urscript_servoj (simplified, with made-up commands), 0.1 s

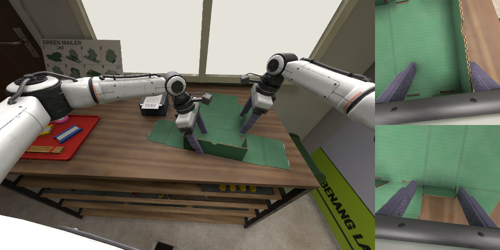R joints 88 14 -90 46 95 -81 -58, 632 -113 39, 6 15 -99, 100 -1 6, 90. L joints 84 31 -92 88 97 -66 -36, 505 47 17, 1 -38 -92, -100 0 -2, 95. Torso joints 268. Base. Camera 147 19 460, 69 17 -71, 24 -97 0
right: servoj([1.5381, 0.2434, -1.5770, 0.8112, 1.6559, -1.4120, -1.0089])
right: rq_move(76)
left: servoj([1.4650, 0.5469, -1.5993, 1.5387, 1.6994, -1.1544, -0.6313])
left: rq_move(65)
set_torso([0.268])
set_base([0.000, 0.000, 0.0000])

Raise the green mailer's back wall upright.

right: servoj([1.5719, 0.2117, -1.5919, 0.8057, 1.6500, -1.4940, -0.9756])
right: rq_move(82)
left: servoj([1.4472, 0.5247, -1.6034, 1.4884, 1.7270, -1.1739, -0.6592])
left: rq_move(70)
set_base([0.000, 0.000, 0.0001])
